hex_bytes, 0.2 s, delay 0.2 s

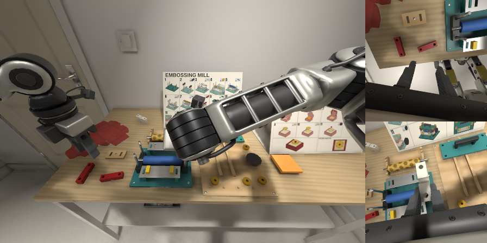R 15 281 261, 1 77 64, 100 0 -2, 20. L -268 272 224, 0 100 1, 92 0 -38, 43. Base. Head 0 37. Camera 440, 0 61 80, 100 0 0

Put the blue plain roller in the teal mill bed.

7EB7F981C800800800FFF77470579B7FA8076469B9800800800800800
